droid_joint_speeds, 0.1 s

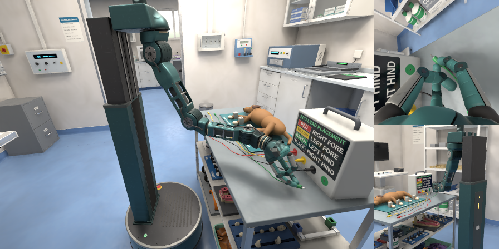R joints 22 22 67 -90 -25 -97, 606 -333 53, 44 -62 -65, -53 41 -75, 17, tips 0 29 106, 9 5 154, -9 5 154. Torso joints 622. Base. Camera 266 -830 518, -8 91 -42, 100 6 -5

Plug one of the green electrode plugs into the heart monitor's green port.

[0.32, 0.16, -0.21, -0.01, 1.02, -0.05, 0.90, 0.000, 0.000, 0.000, 0.000, 0.000, 0.000, 0.000, 0.000, 0.000, 0.000, 0.000, 0.000, 0.00]
